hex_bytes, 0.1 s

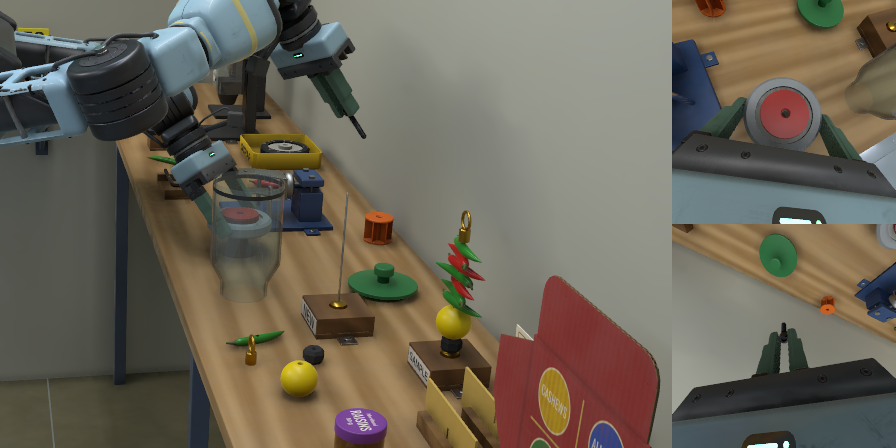R 42 378 1569, 55 82 16, -69 34 64, 12. L -108 591 1650, 60 77 -21, -32 -1 -95, 99. Base. Camera 643, 3 33 94, 100 -8 0

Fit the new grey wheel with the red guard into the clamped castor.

800800800800800800EA682F7FF7B38008008002FF800800800
